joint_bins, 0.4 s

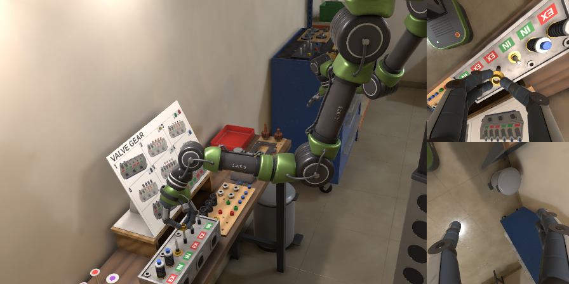R joints 20 21 71 -13 -113 -19, 559 -413 960, 27 -10 -96, 96 -1 27, 126, tips 0 -75 146, 12 74 147, -12 74 147. L joints 42 8 95 -16 -70 -153, 426 564 1003, -3 -6 -100, 37 93 -6, 10, tips 0 12 144, 12 -16 147, -12 -15 147. Torso joints 813. Base. Camera -413 1164 1867, 64 -58 -50, -70 -71 -8

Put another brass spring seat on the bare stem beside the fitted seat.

128 128 128 128 128 128 255 128 128 128 128 128 128 128 128 128 131 130 122 134 130 127 0 128 128 128 128 128 128 128 128 128 128 128 128 128
